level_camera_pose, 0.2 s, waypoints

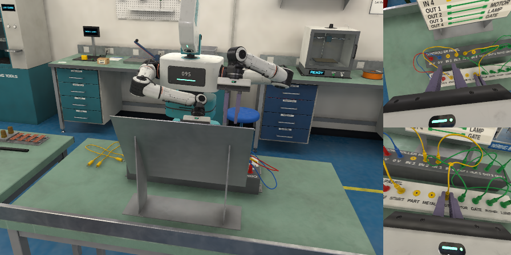R 22 654 1273, -12 67 -74, -99 1 17, 12. L 167 456 1155, -6 96 -29, -98 -1 18, 30. Base. Camera 725, 1 39 92, 100 -3 0
R505663568488567426401501517012 L542614539494596471402499518030 B500500500

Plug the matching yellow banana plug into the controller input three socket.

R505664569488568427401500517027
